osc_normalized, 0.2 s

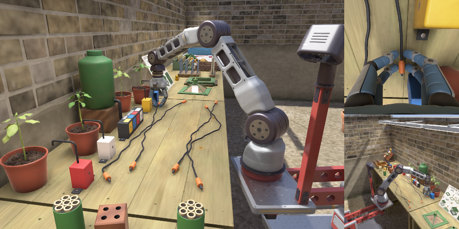R 755 -443 15, -1 2 -100, 99 -13 -1, 8, tips 18 -13 147, 18 12 147, -18 15 147, -18 -15 147. Base. Camera 686 881 409, 0 -95 -33, -100 1 -1

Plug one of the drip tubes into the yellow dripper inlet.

[0.000, 0.000, 0.000, 0.000, 0.000, 0.000, 1.00, 0.000, 0.020, 0.000, 0.000, -0.021, 0.001, 0.000, 0.017, 0.007, 0.000, 0.020, 0.000, 0.000, 0.000, 0.000]
